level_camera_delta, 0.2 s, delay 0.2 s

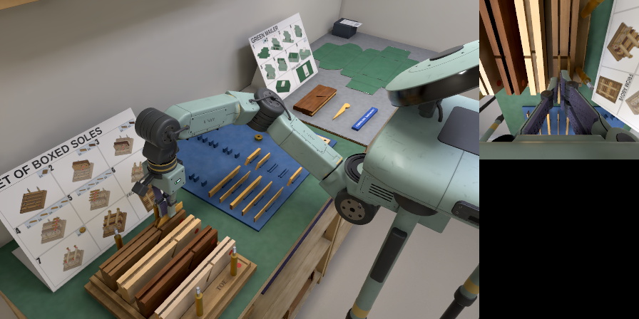R -153 680 619, 0 100 0, -81 0 59, 2. Base. Camera 831, 2 64 77, 100 -3 0

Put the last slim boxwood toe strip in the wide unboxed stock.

R500509500500499500498
